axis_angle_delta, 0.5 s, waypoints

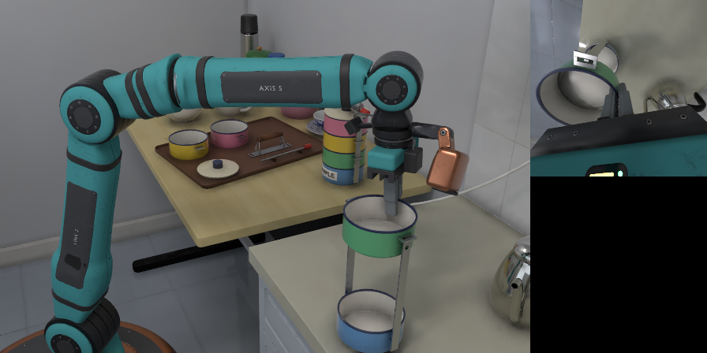R 673 -333 241, 6 -6 -100, 71 71 0, 4. Base. Camera 286 -1158 753, 17 87 -45, 98 -20 -1

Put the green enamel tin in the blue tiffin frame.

position: 0.1 0.0 -9.6; rotation: -0.73 0.68 -0.02 0.2; gripper: 0.0
